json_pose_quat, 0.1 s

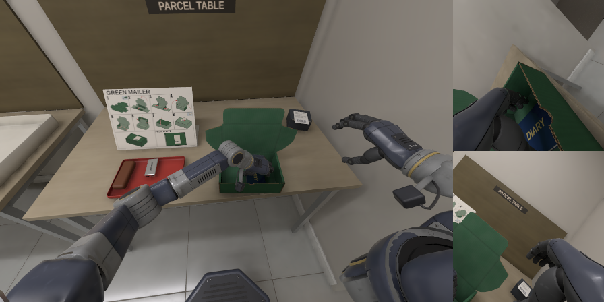R 382 -351 1149, 64 11 -76, 75 13 65, 75, tips 15 2 124, 21 92 125, 4 92 125, -12 92 122, -27 93 107. L 500 -184 861, 34 -4 -94, 12 99 0, 96, tips 15 8 124, 21 -102 125, 4 -102 126, -13 -103 121, -28 -100 104. Base. Head -6 47. Camera 112 -11 1448, 68 -7 -73, -11 -99 0
{"right": {"position": [0.382, -0.351, 1.149], "rotation": [0.223, 0.606, 0.717, 0.264], "gripper": 0.075, "thumb": [0.015, 0.002, 0.124], "index": [0.021, 0.092, 0.125], "middle": [0.004, 0.092, 0.125], "ring": [-0.012, 0.092, 0.122], "little": [-0.027, 0.093, 0.107]}, "left": {"position": [0.500, -0.184, 0.861], "rotation": [0.175, 0.059, 0.983, -0.008], "gripper": 0.096, "thumb": [0.015, 0.008, 0.124], "index": [0.021, -0.102, 0.125], "middle": [0.004, -0.102, 0.126], "ring": [-0.013, -0.103, 0.121], "little": [-0.028, -0.100, 0.104]}, "base": [0.000, 0.000, 0.000], "head": [-0.112, 0.821]}

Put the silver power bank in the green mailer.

{"right": {"thumb": [0.015, 0.003, 0.124], "ring": [-0.012, 0.093, 0.122], "little": [-0.028, 0.093, 0.108]}, "left": {"position": [0.500, -0.183, 0.904], "rotation": [0.174, 0.059, 0.983, -0.007], "gripper": 0.093, "thumb": [0.015, 0.006, 0.124], "index": [0.021, -0.100, 0.125], "middle": [0.004, -0.101, 0.125], "ring": [-0.012, -0.100, 0.121], "little": [-0.028, -0.099, 0.105]}}
